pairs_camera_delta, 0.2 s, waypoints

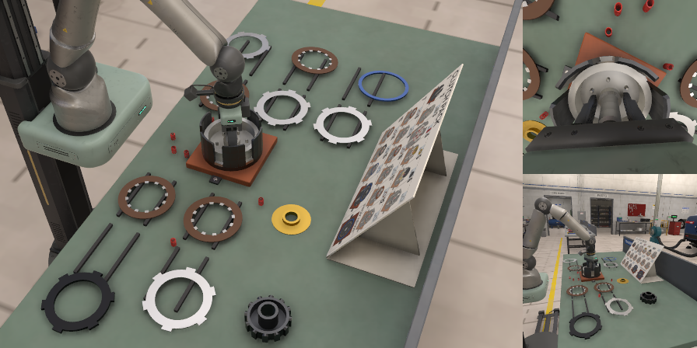R -71 -85 1632, 1 69 72, -11 -72 69, 48. Base. Camera 1178, -1 -69 -73

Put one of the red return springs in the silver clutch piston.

position x=+0 y=-1 z=-1
